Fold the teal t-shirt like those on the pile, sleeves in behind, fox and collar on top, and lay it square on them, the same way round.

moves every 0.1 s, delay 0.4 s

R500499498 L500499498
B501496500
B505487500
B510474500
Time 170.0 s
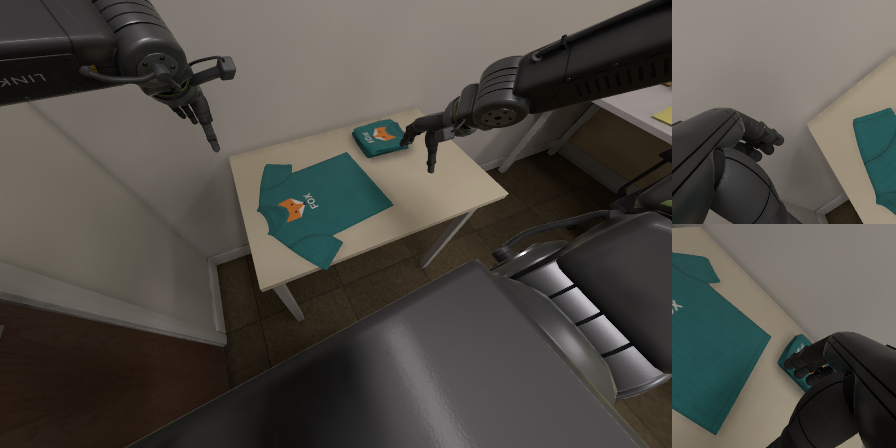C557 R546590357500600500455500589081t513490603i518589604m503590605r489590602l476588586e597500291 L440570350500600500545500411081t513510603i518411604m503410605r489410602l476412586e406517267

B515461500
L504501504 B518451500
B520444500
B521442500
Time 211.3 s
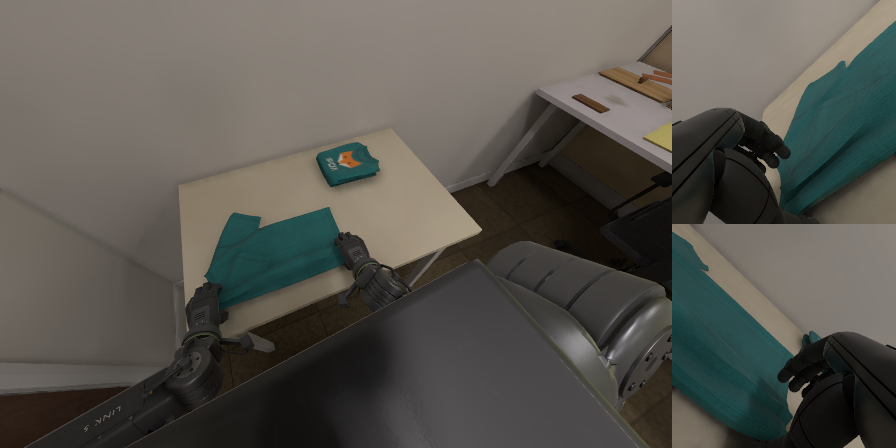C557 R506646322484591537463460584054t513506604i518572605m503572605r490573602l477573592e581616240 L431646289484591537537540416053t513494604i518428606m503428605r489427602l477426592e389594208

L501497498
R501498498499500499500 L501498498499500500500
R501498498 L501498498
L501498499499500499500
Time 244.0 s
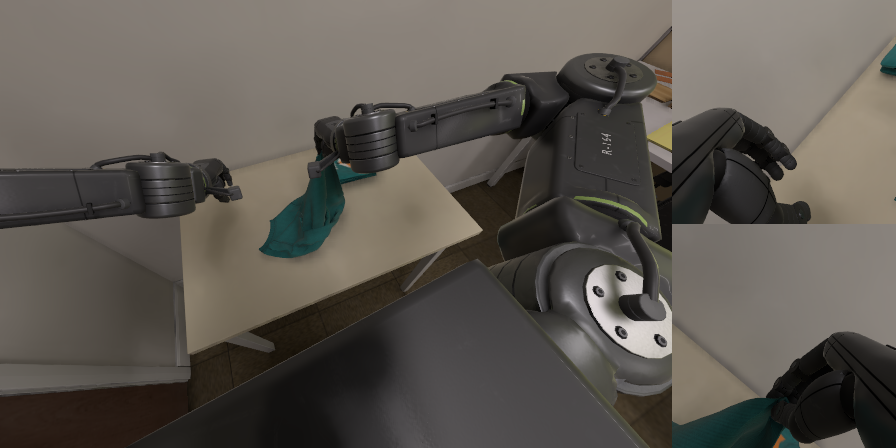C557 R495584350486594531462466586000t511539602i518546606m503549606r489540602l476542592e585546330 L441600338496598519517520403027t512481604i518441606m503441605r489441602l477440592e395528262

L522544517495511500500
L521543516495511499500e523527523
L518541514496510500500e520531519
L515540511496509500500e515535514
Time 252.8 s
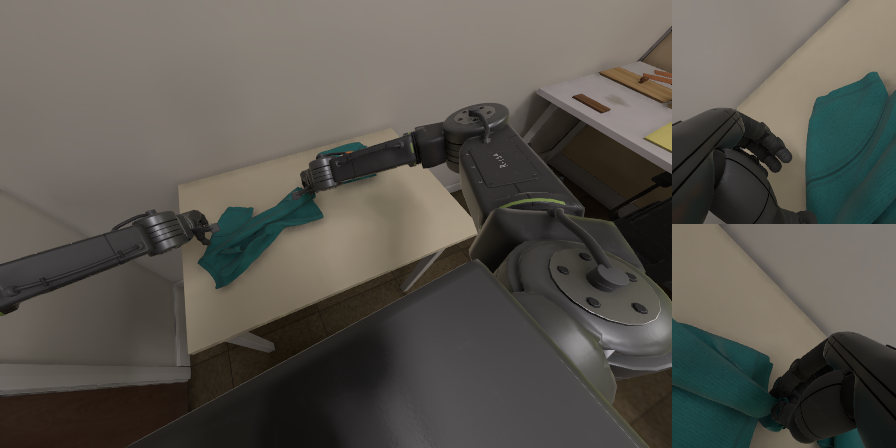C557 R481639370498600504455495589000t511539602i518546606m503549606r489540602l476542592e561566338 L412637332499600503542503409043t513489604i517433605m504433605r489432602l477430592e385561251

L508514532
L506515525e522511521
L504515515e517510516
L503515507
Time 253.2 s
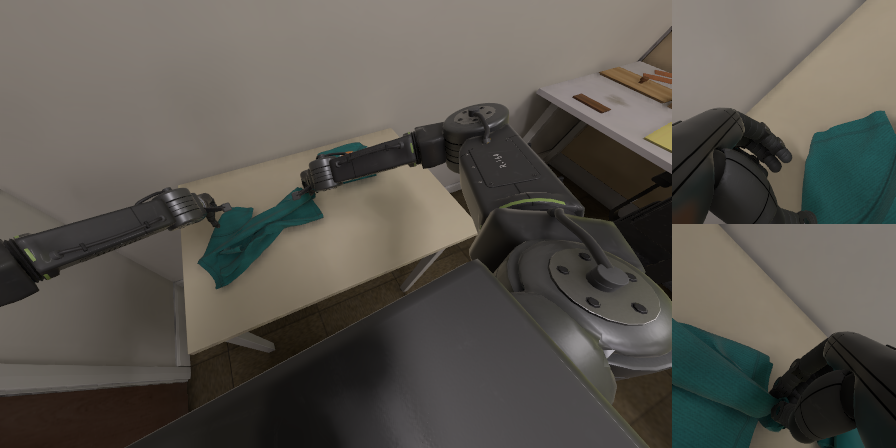C557 R481639370498600504455495589000t511539602i518546606m503549606r489540602l476542592e561566338 L415637345498600503542504409043t513489604i517433605m504433605r489432602l477430592e391563262

L502514503
L501514501
L500514500
L500513499
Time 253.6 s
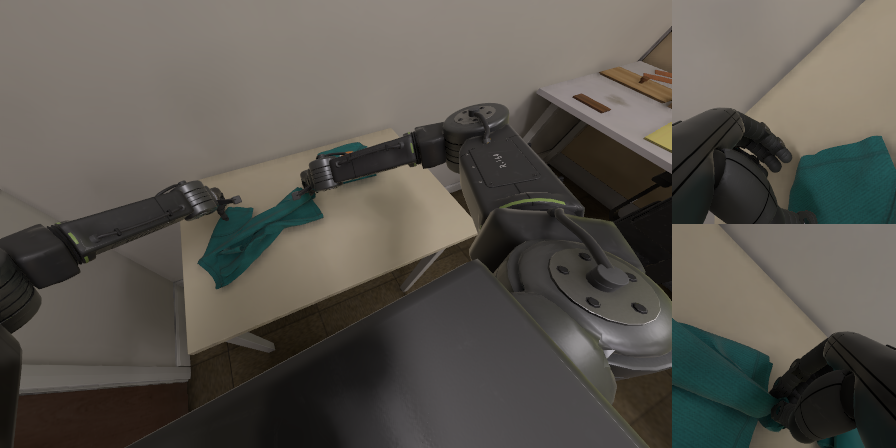C557 R481639370498600504455495589000t511539602i518546606m503549606r489540602l476542592e561566338 L417642355498600503542504409043t513489604i517433605m504433605r489432602l477430592e398566269

L500511499
L500509499
hold
hold
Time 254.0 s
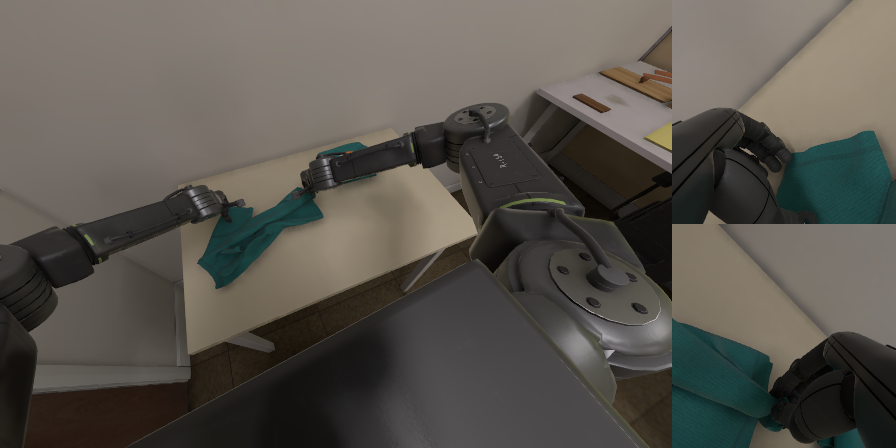C557 R481639370498600504455495589000t511539602i518546606m503549606r489540602l476542592e561566338 L417646355498600504542504409043t513489604i517433605m504433605r489432602l477430592e400569270

L500502499
L500502499t500501501
hold
hold
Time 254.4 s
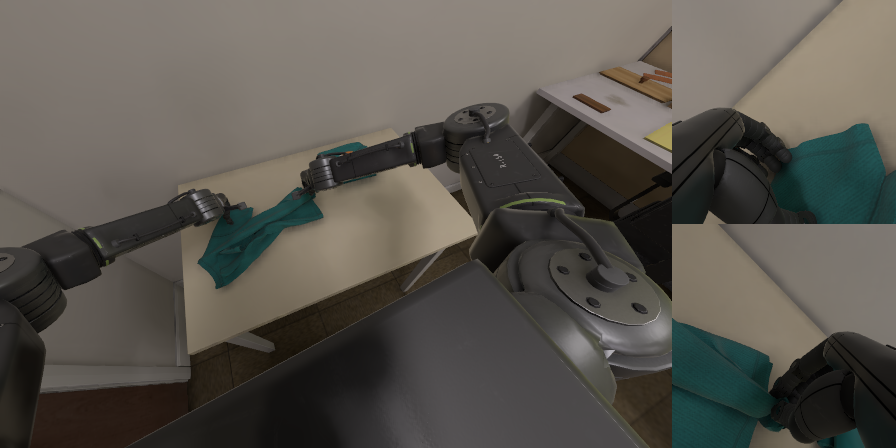C557 R481639370498600504455495589000t511539602i518546606m503549606r489540602l476542592e561566338 L417649356498600504542504409043t512489604i517433605m504433605r489432602l477430592e401571270

L500502499500500500500t501496500i500504500m500504500r500505500l500504500
Lt501495500i500505500m500505500
L500502499499500500500i500505500m500505500r500505500l500504500
Lt501495500i500505500m500505500r500506500l500504500
L499502499499500499500i500505500m500505500r500506500l500504500
Lt500495500i500505500m500505500r500506500l500504500
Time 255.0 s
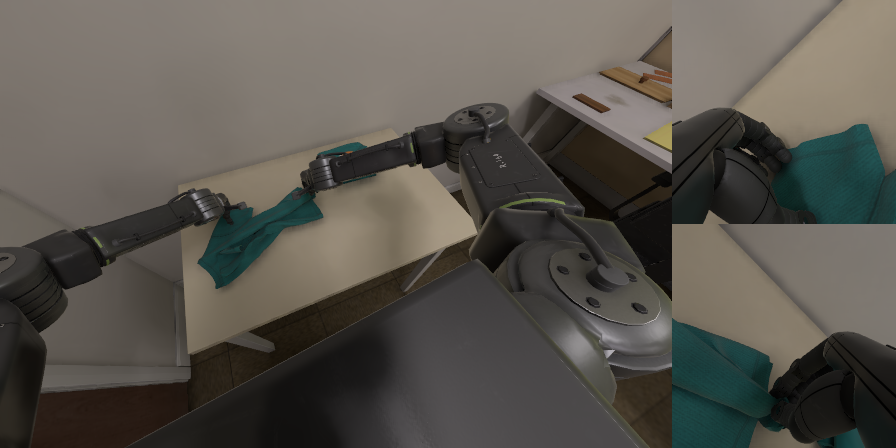C557 R481639370498600504455495589000t511539602i518546606m503549606r489540602l476542592e561566338 L417649356498600504542504409042t512488605i517434605m504434605r489433602l477431592e401571271

Li500505500m500505500r500506500l500505500
Lt500495500i500505500m500505500r500506500l500505500
Lt500495500i500505500m500505500r500506500l500505500
Lt501494500i500505500m500505500r500506500l500505500
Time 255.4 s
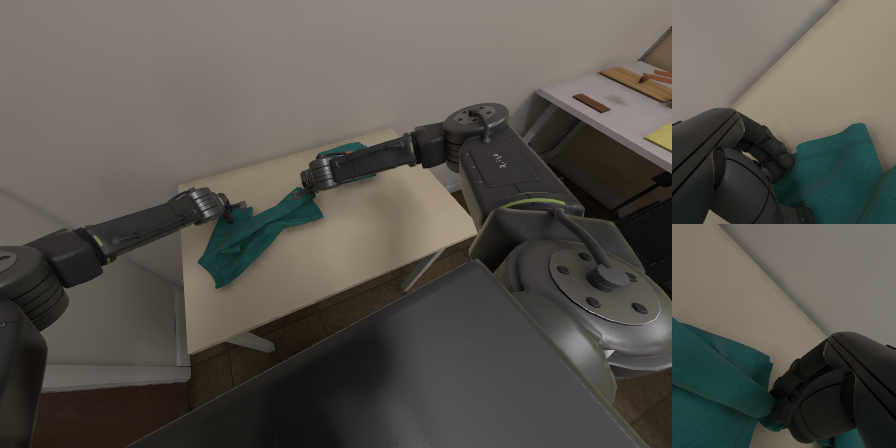C557 R481639370498600504455495589000t511539602i518546606m503549606r489540602l476542592e561566338 L417649356499600502542503409032t512485605i517440605m504441605r489441602l477437592e401571271

Lt501494500i500505500m499505500r500506500l500505500
Lt500493500i500505500m499505500r500506500l500505500
Lt500493500i500505500m500505500r500506499l500505500
Lt500493500i500506500m500505500r500506499l500505500
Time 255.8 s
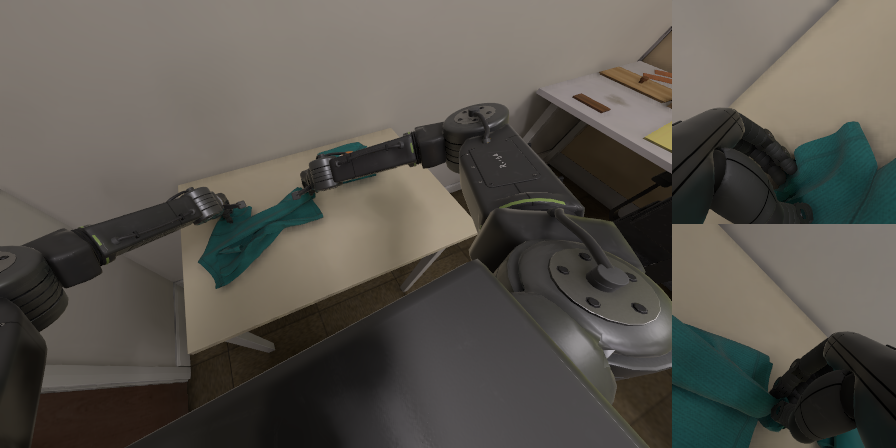C557 R481639370498600504455495589000t511539602i518546606m503549606r489540602l476542592e561566338 L417649356499600502542502409023t512482605i517446605m504447605r489448603l477443592e401570271

Lt500493500i500506500m500505500r500506500l500505500
Lt501492499i500506499m500505500l500505500
Lt501492499i500507498m500506500l500506500
Lt501492499l500506500
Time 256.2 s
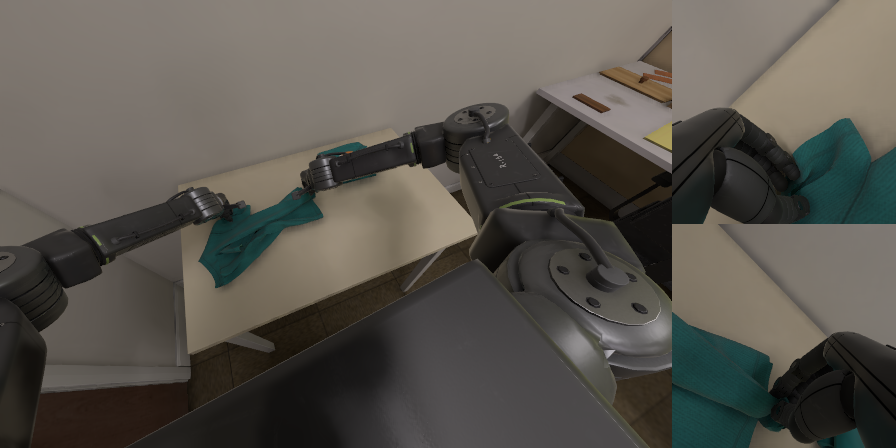C557 R481639370498600504455495589000t511539602i518546606m503549606r489540602l476542592e561566338 L417649356499600502542502409011t512476605i517452606m503453605r489456602l477449592e401570271

Lt501493498i500503499m500502499
Lt503479492i499511496m501506497
Lt505467483i498518491m501509494
Lt506463479i497521490m501511494
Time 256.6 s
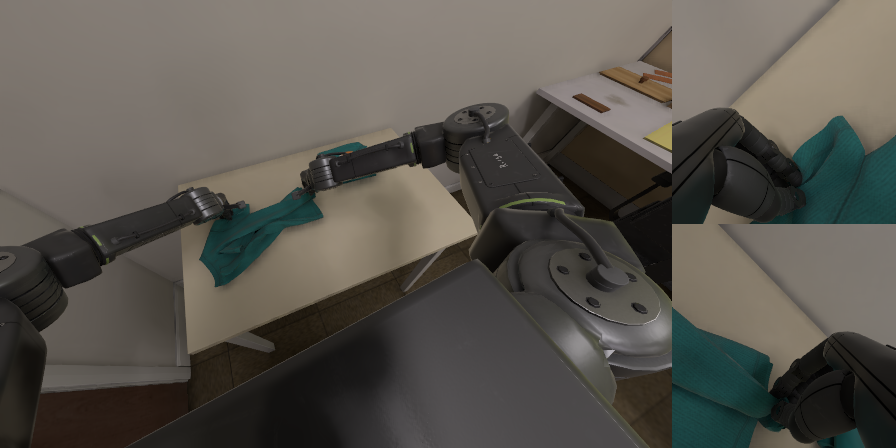C557 R481639370498600504455495589000t511539602i518546606m503549606r489540602l476542592e561566338 L417649356499600502542502409000t512471605i517457606m503458606r489461603l476455592e401570271

L500500498
R500499499 L500498499
R500498499 L500495498
R500496499 L499491498
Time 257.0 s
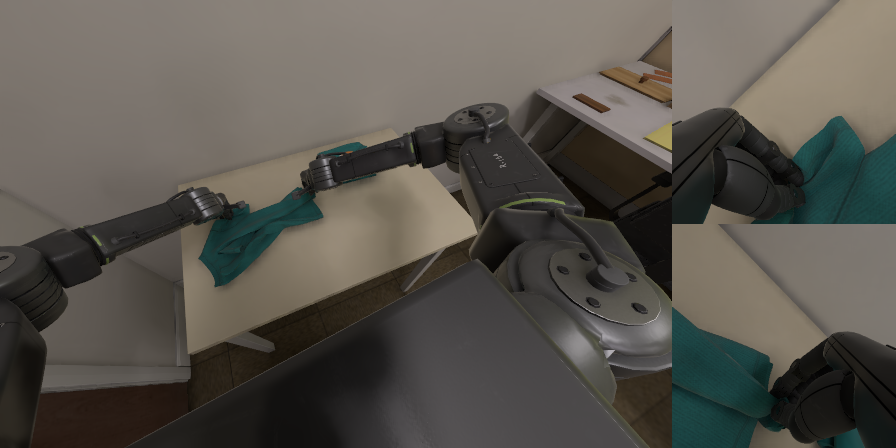C557 R481639370498600504455495589000t511539602i518546606m503549606r489540602l476542592e561566338 L417649356499600502542502409000t512469605i519458605m503459606r489462602l476460592e401570271

R500495499 L499486497
R501492499501501501500 L500479496501500501500
R502490499e501494501 L501472494e491483496
R503487500 L501465492502500501500e488477494
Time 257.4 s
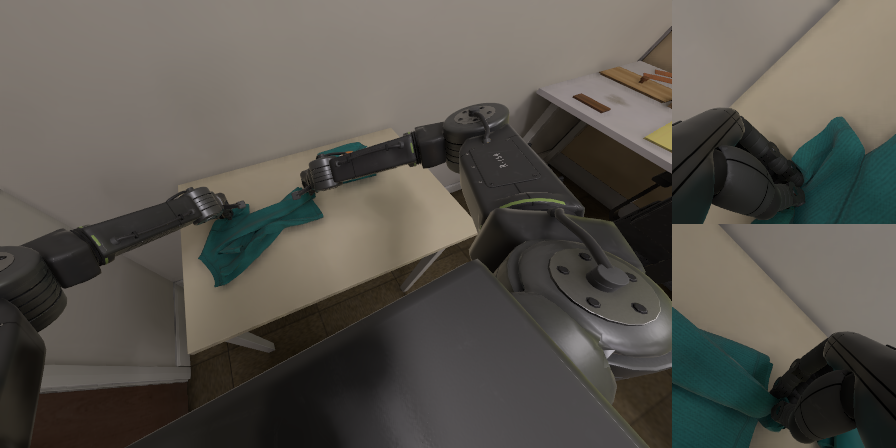C557 R481639370498600504455495589000t511539602i518546606m503549606r489540602l476542592e561566338 L417648355499600502542502409000t512469605i518458605m505459606r489462602l476460592e401570270

R503485500502501500500 L502461489502500501500
R503483500502501500500 L502458488503500501500
R503483499503501501500 L502458488503500501500
R504482498503501502500 L502459488504500502500
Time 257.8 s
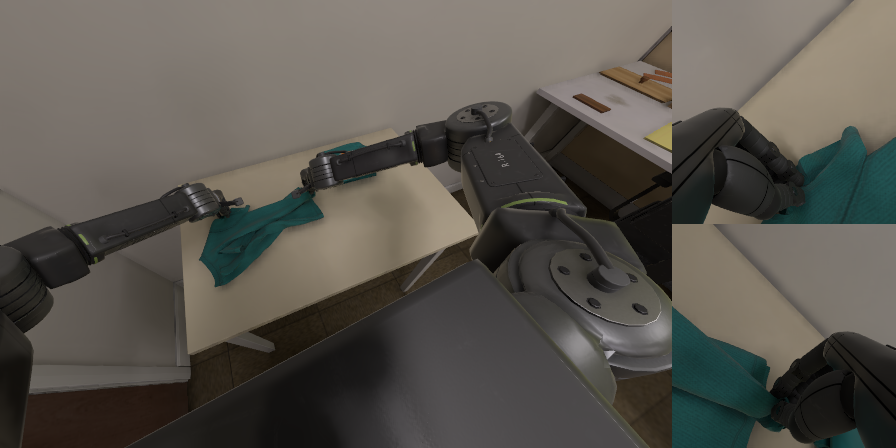C557 R481637370497600505456494590000t511539602i518546606m503549606r489540602l476542592e562565338 L417643355499600503542503409000t512469605i518458605m505460606r489462602l476460592e399567269

R505482497504502502500 L503460488504500502500
R506482496 L504462488504500502500
R506483495503502501500 L503464488504500502500e490481488
R506484495503501501500 L503468489e492483491
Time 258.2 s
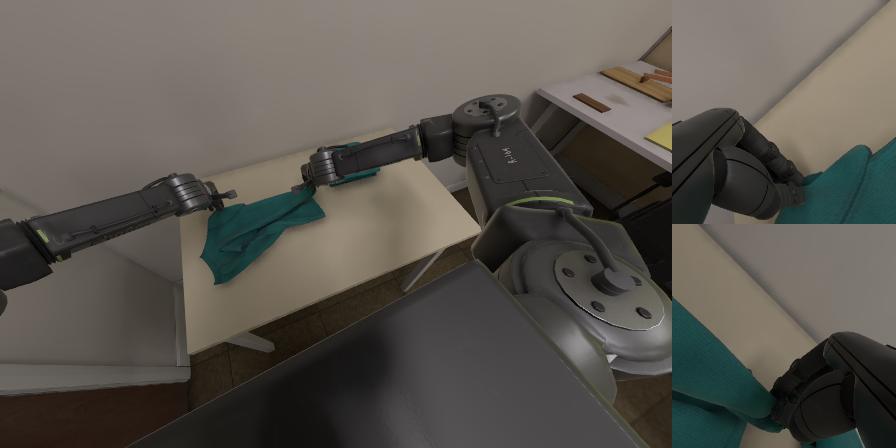C557 R482633370497600507457493590000t511539602i518546606m503549606r489540602l476542592e564562338 L418631352497600506542506409000t512469605i518458605m505460606r489462602l476460592e394560266

R504487496503501501500 L502472491503501501500e494486492
R503491497 L502482493e496490494
L501489496
hold
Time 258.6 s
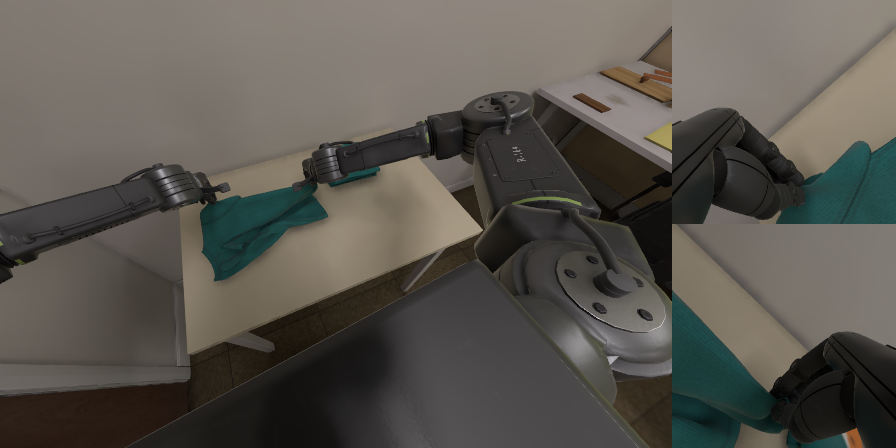C557 R483627370495599510459489590000t511539602i518546606m503549606r489540602l476542592e567560337 L418620349495599510541511410000t512469605i518458605m505460606r489462602l476460592e391554262

L500498499
hold
hold
hold
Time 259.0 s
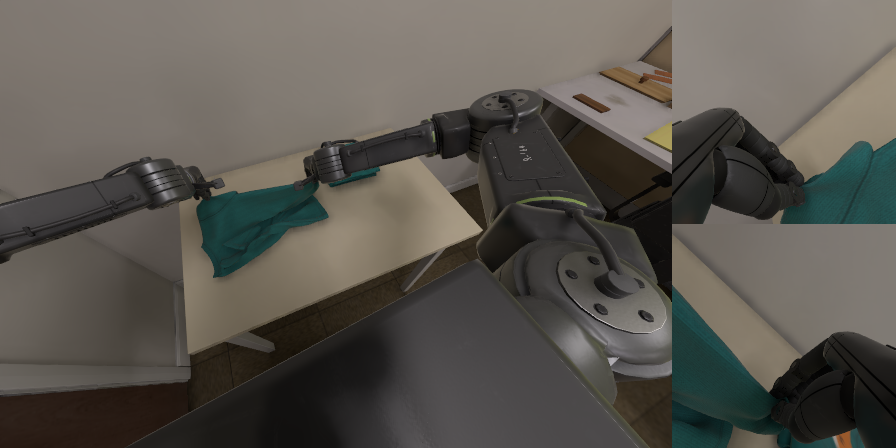C557 R484625369495599513459486590000t511539602i518546606m503549606r489540602l476542592e568560337 L419613347494599513541514410000t512469605i518458605m505460606r489462602l476460592e389551260

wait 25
Lt506463479
hold
hold
hold
hold
hold
hold
hold
hold
hold
hold
hold
hold
hold
hold
hold
R501493498501500501500 L501492497501500501500
R501486498502500501500 L502485494502500501500
R501478497503500501500e503489500 L503476492503500501500
R501473496503500501500 L504472490503500501500
R502469496504500501500 L503467489504500502500
R502467496504500502500 L504464489504500502500
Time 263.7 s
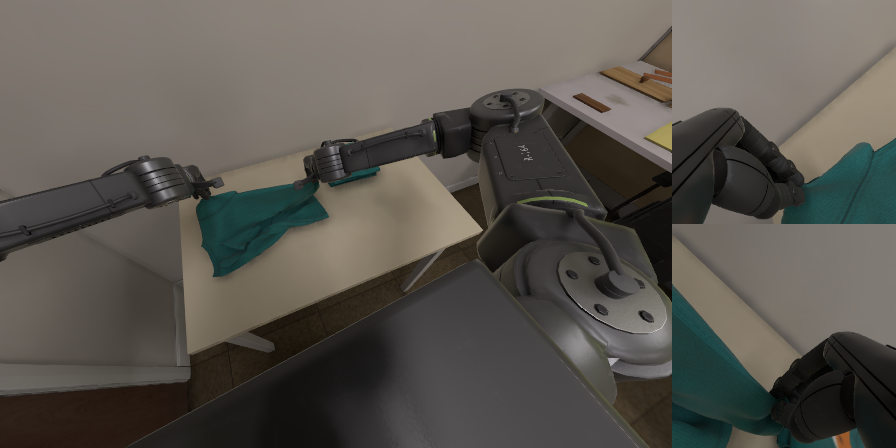C557 R484624369494599513459486590000t511539602i518546606m503549606r489540602l476542592e569559337 L419612347494599513540514410000t512469605i518458605m505460606r489462602l476460592e389550260

R502463497504500502500 L504461489504500502500e496480490
R502461496505500502500 L504458489504500502500
R502458496505500502500 L504457489505500502500
R502457496505500502500 L503455490505500502500
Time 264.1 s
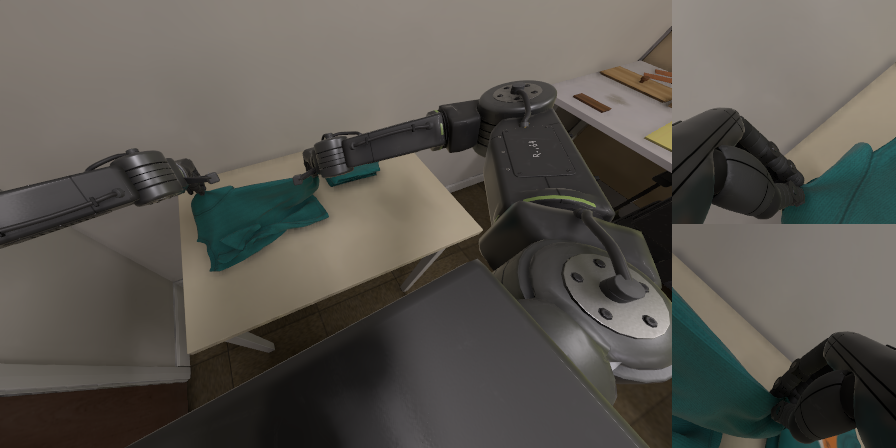C557 R484617368493599516460483590000t511539602i518546606m503549606r489540602l476542592e570556337 L420604344493598516540517410000t512469605i518458605m505459606r489462602l476460592e387547257

R501455496505500502500e508483497 L503454491505500503500
R501454497506500503500e505483497 L502452492506500503500
R501453496506500503500e505483497 L502452493506500503500
R502453497507500503500e506482496 L502451493507500503500e502474490
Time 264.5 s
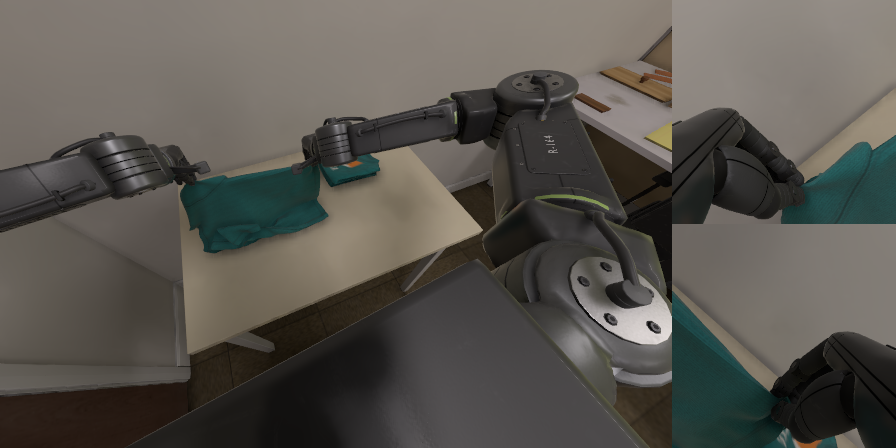C557 R485605368491597521460477589000t511539602i518546606m503549606r489540602l476542592e573552336 L421592342491597521540523411000t512469605i518458605m505459606r489462602l476460592e386541254

R501453496507500503500 L502452494507500503500e504470489
R501454497507500503500 L502452494507500503500e505471489
R501453497507500503500 L501453495506500503500e505472489
R501455497506500503500 L501454495506500503500e507471489
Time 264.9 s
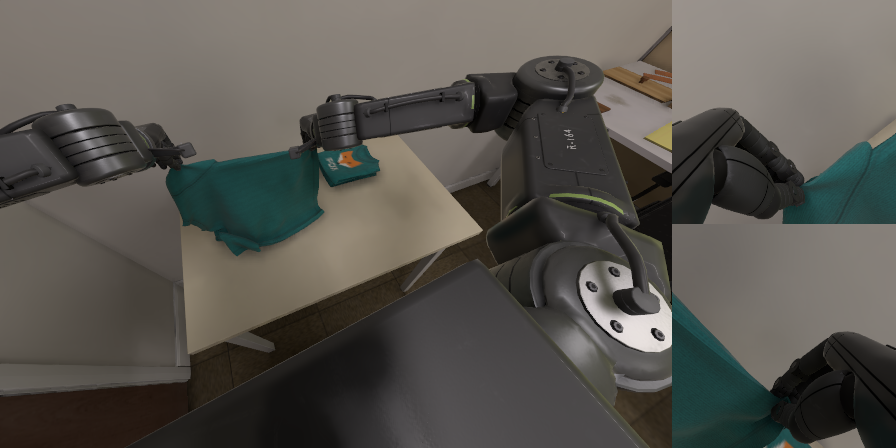C557 R485592367488596526461471588000t511539602i518546606m503549606r489540602l476542592e576547335 L422579340488596526539529413000t512469605i518458605m505459606r489462602l476460592e385536250

R501457497506500502500 L501456496506500503500e507473489
R500459496506500502500e501482496 L501459496506500503500e506478490
R500461497506500502500e501478495 L501462496505499502500e505483492
R500464497505500502500e501476494 L500465497505500502500
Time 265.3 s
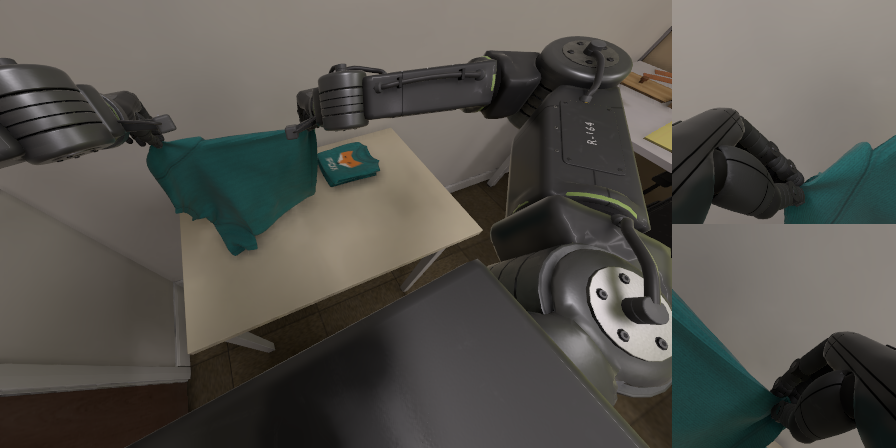C557 R485578367485593533462464585000t511539602i518546606m503549606r489540602l476542592e577542333 L422564338485593533538536415000t512468605i518458605m505459606r489462602l476460592e386527247

R500467498504500502500e501475493 L500468497504500502500
R500472498504500502500e501480494 L500472498504500502500
R501480498 L500481498
hold
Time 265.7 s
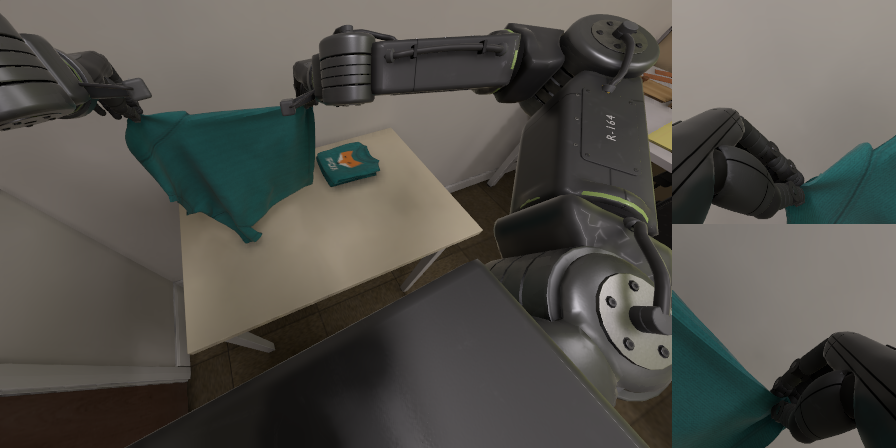C557 R485566366483591538463459583000t511539602i518546606m503549606r489540602l476542592e578536332 L422553338483591538537542417000t512468605i518458605m505459606r489462602l476460592e388519244

L500495499
hold
R500499499
R500499499
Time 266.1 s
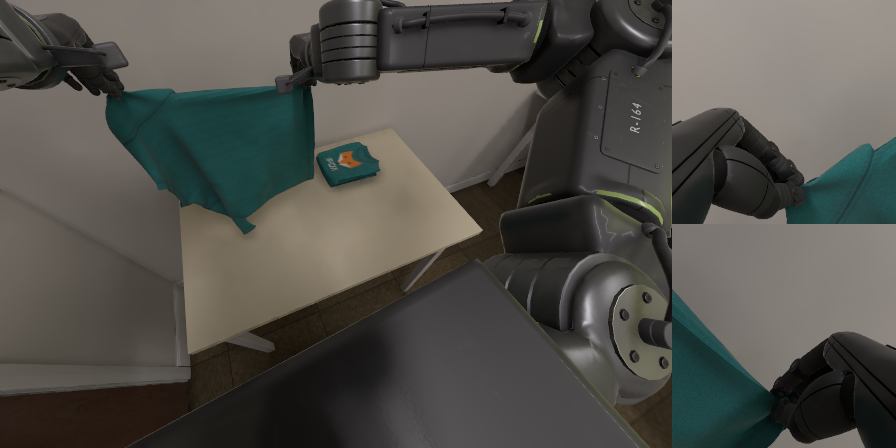C557 R485557366481589542464454581000t511539602i518546606m503549606r489540602l476542592e579530330 L422544338481589542536546419000t512468605i518458605m505459606r489462602l476460592e389516242

hold
hold
hold
hold
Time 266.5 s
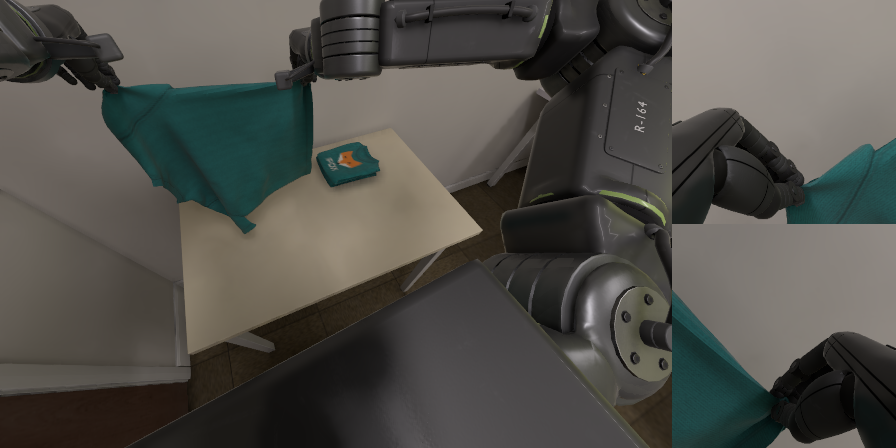C557 R485555366481588543464453581000t511539602i518546606m503549606r489540602l476542592e579530330 L422542338481588542536547419000t512468605i518458605m505459606r489462602l476460592e389516242

hold
hold
hold
hold
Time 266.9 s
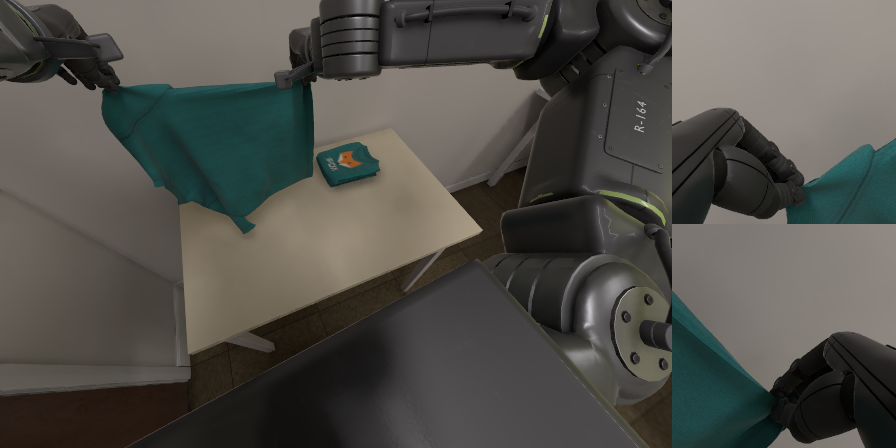C557 R485555366481588543464453581000t511539602i518546606m503549606r489540602l476542592e579530330 L422542338481588543536547419000t512468605i518458605m505459606r489462602l476460592e389516242

hold
B494500500
B482500500
B468500500
B455500500
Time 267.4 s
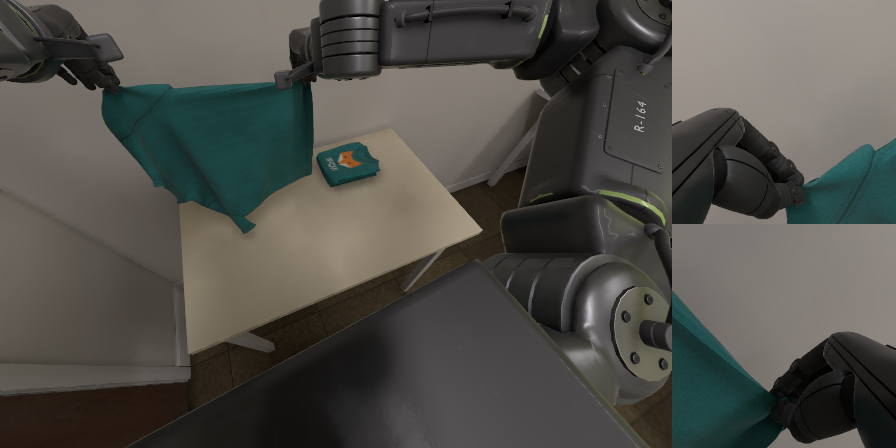C557 R485555366481588543464453581000t511539602i518546606m503549606r489540602l476542592e579530330 L422542338481588543536547419000t512468605i518458605m505459606r489462602l476460592e389516242

B445500499
B438500499
B435500499
B435500500
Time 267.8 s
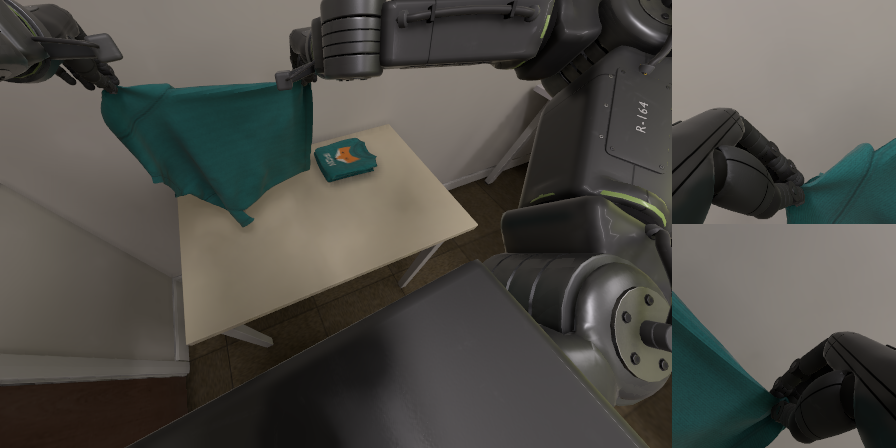C558 R486556365481589542464454581000t511539602i518546606m503549606r489540602l476542592e580529328 L422542337481589542536546419000t512468605i518458605m505459606r489462602l476460592e390516239

B439500500
B446500500
B457500500
B469500500
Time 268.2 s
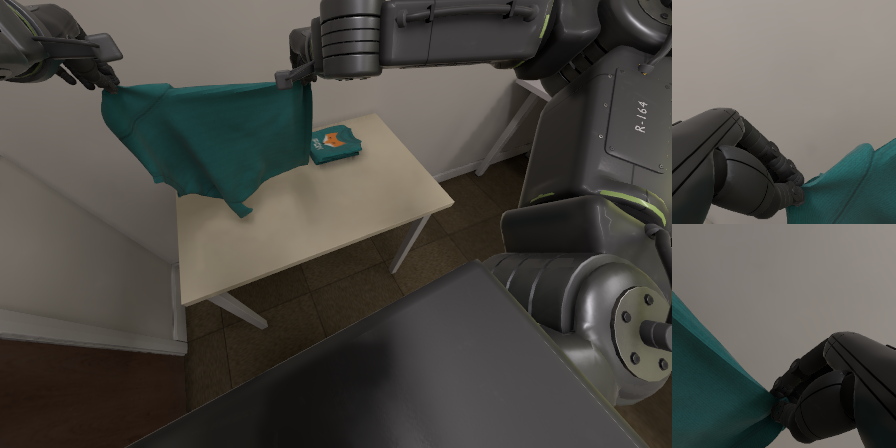C557 R485555366481588543464453581000t511539602i518546606m503549606r489540602l476542592e577530333 L422542337481588543536547419000t512468605i518458605m505459606r489462602l476460592e388516245

B484500500
hold
hold
hold
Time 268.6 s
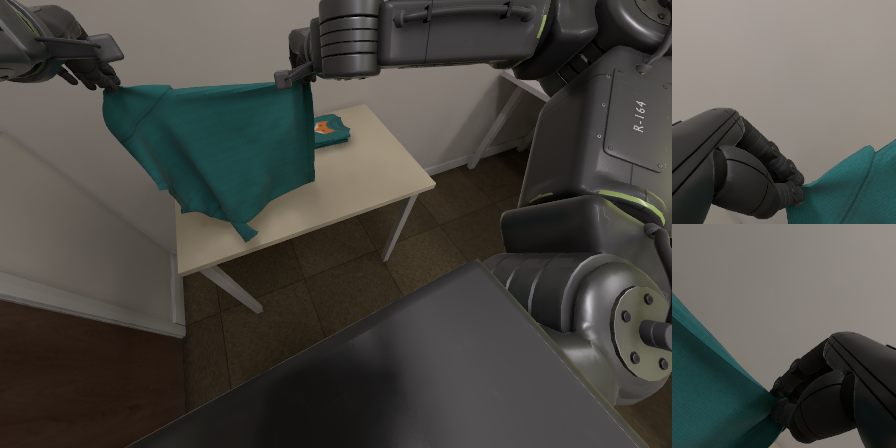C557 R485555367481588543464453580000t511539602i518546606m503549606r489540602l476542592e577530333 L422541338480588543536547420000t512468605i518458605m505459606r489462602l476460592e388516245

hold
hold
hold
hold
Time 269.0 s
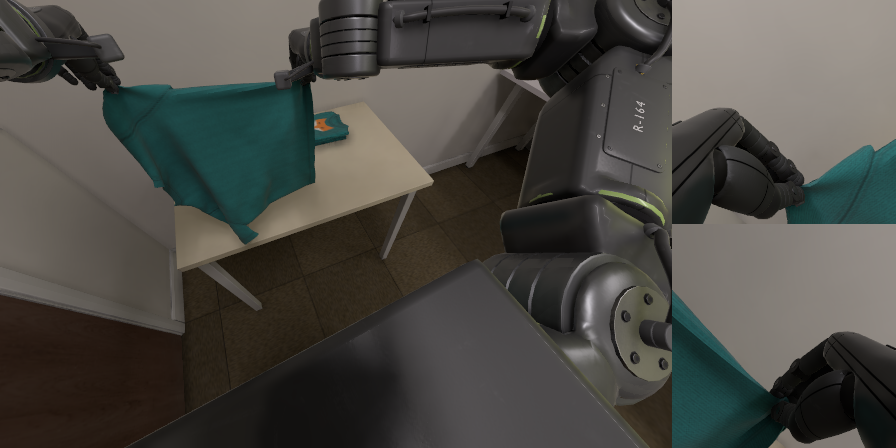C557 R485555366481588543464453581000t511539602i518546606m503549606r489540602l476542592e579530330 L422542338481589542536546419000t512468605i518458605m505459606r489462602l476460592e389516242

hold
hold
hold
hold
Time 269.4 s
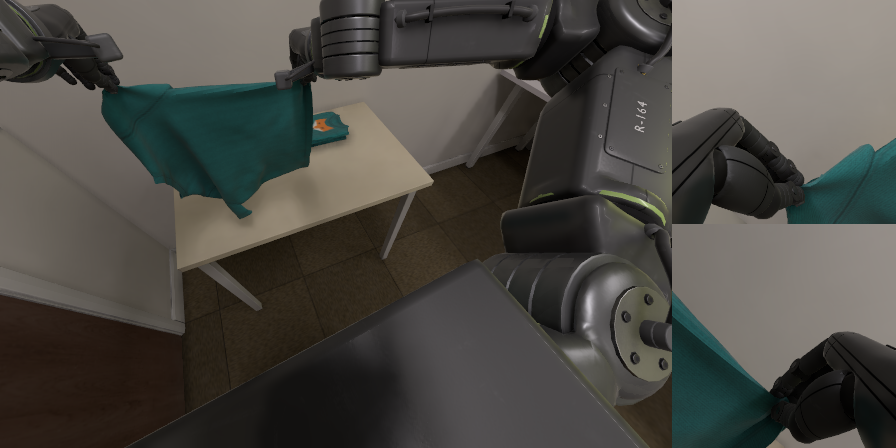C557 R485555366481588543464453581000t511539602i518546606m503549606r489540602l476542592e578530330 L422542338480588543536547419000t512468605i518458605m505459606r489462602l476460592e389516242

hold
hold
hold
hold
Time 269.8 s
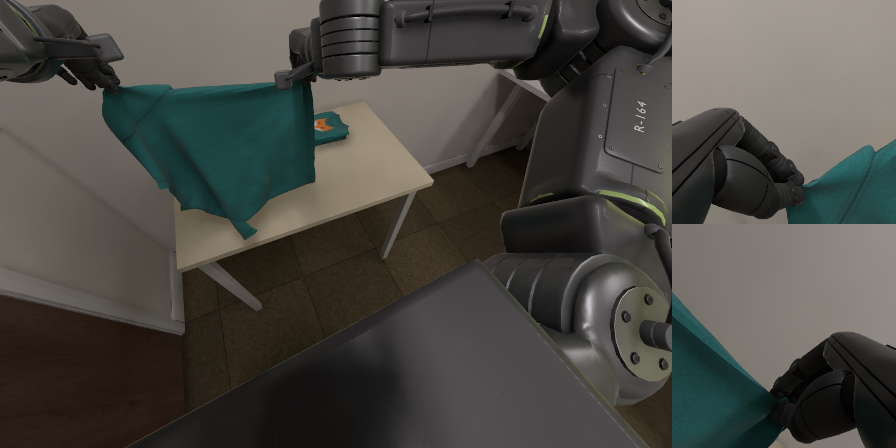C557 R485555366481588543464453581000t511539602i518546606m503549606r489540602l476542592e579530330 L422542338481588542536547419000t512468605i518458605m505459606r489462602l476460592e389516242

R501499497 L501499497
R503501492498500499500e501495497 L504501492498500499500e502494497
R506503486495500498500e503489494 L506503486495500498500e504488493
R510506480492500496500e505485492 L509507480492500496500e506483489
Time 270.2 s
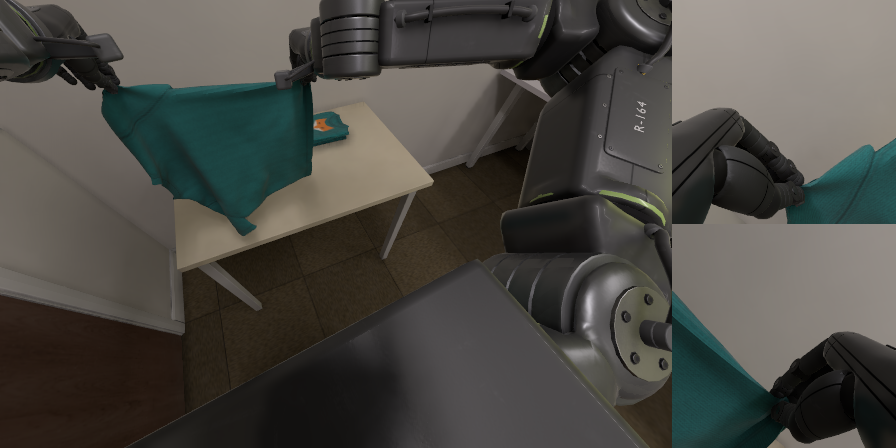C557 R485555366481588543464453581000t511539602i518547606m503549606r489540602l476542592e579530330 L422542338481588543536547419000t512468605i518458605m505459606r489462602l476460592e389516242

R512510477490500495500e506483490 L511509476490500495500e507481488
R513513475488500494500e506483490 L512513474488500495500e506485489
R513516474487500494500e505484490 L513516474487500494500e506486491
R512519475486500494500e504485491 L512520475486500494500e506488493
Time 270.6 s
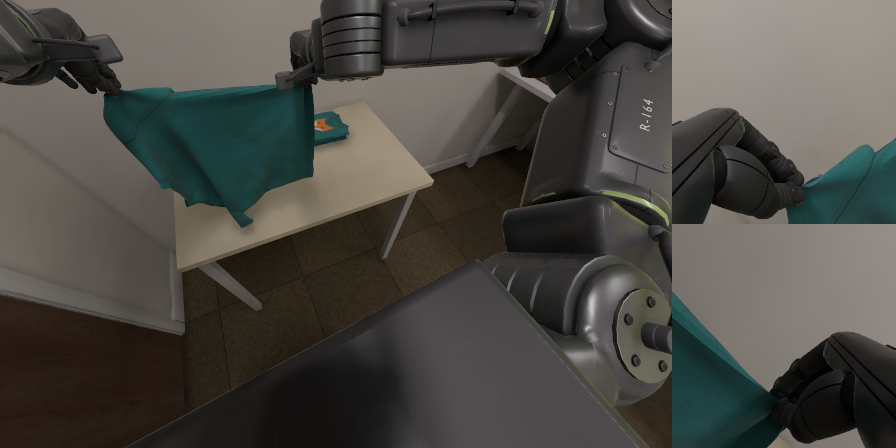C557 R486556364482590540463456582000t511539602i518547606m503549606r489540602l476542592e579528329 L423542335482590540537544418000t512468605i518458605m505459606r489462602l476460592e390515241

R511523476486500494500e502487492 L511523476486500494500e504491495
R511528478487500494500e501493496 L510528477487500494500e501498498
R511533478489500495500e501501499 L510533478489500495500e498503501
R510539481491500495500e500508503 L509539480491500496500e496508505
